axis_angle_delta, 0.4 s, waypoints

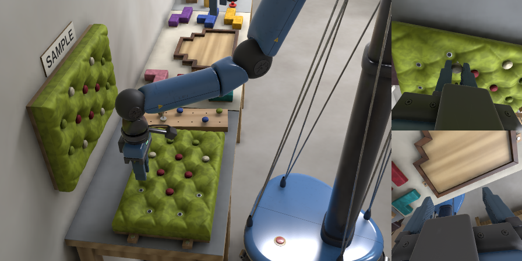R 506 -258 219, 0 0 -100, 0 -100 0, 94. L 415 547 90, 0 -1 -100, 25 -97 1, 20. Base. Camera -65 1231 886, 33 -71 -63, -92 -40 -3

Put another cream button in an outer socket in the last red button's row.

right position: 0.0 0.0 0.0
left position: -0.2 1.7 -1.6; rotation: 0.97 -0.26 -0.01 0.4; gripper: 0.0
base: 0.0 0.0 0.0
